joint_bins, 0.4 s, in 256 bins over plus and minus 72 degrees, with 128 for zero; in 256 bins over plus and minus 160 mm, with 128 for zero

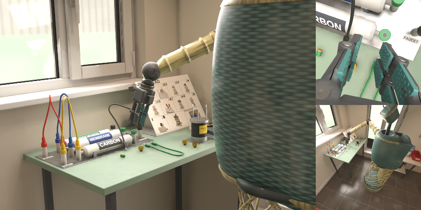R joints 115 64 45 105 91 48 -129, 750 -420 909, 28 13 -95, -19 -96 -19, 32. Torso joints 690. Base. Camera -200 1024 1316, 49 -85 -19, -87 -50 -2

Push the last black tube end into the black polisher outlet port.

116 115 134 115 160 135 121 72 128 128 128 128
